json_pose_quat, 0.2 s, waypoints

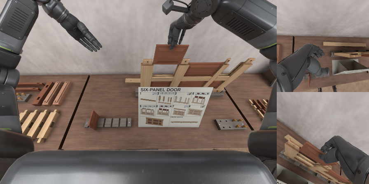R 516 -163 429, 2 0 -100, 100 8 2, 4, tips 15 36 125, 20 54 126, 4 55 125, -12 54 121, -27 51 109. L 509 199 438, -35 -67 -65, -78 -18 61, 50, tips 15 -14 125, 21 -79 126, 4 -79 126, -12 -80 122, -27 -82 109. Base. Head 0 55. Camera 64 0 673, 57 0 -82, 0 -100 0
{"right": {"position": [0.516, -0.163, 0.429], "rotation": [0.006, 0.678, 0.735, 0.008], "gripper": 0.004, "thumb": [0.015, 0.036, 0.125], "index": [0.020, 0.054, 0.126], "middle": [0.004, 0.055, 0.125], "ring": [-0.012, 0.054, 0.121], "little": [-0.027, 0.051, 0.109]}, "left": {"position": [0.509, 0.199, 0.438], "rotation": [0.416, 0.767, -0.487, 0.034], "gripper": 0.050, "thumb": [0.015, -0.014, 0.125], "index": [0.021, -0.079, 0.126], "middle": [0.004, -0.079, 0.126], "ring": [-0.012, -0.080, 0.122], "little": [-0.027, -0.082, 0.109]}, "base": [0.000, 0.000, 0.000], "head": [-0.001, 0.958]}

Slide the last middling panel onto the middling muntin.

{"right": {"position": [0.516, -0.161, 0.425], "rotation": [0.014, 0.678, 0.735, 0.000], "gripper": 0.000, "thumb": [0.016, 0.056, 0.118], "index": [0.020, 0.040, 0.119], "middle": [0.004, 0.054, 0.125], "ring": [-0.012, 0.051, 0.120], "little": [-0.028, 0.052, 0.109]}, "left": {"rotation": [0.417, 0.767, -0.487, 0.035], "middle": [0.004, -0.079, 0.125]}}
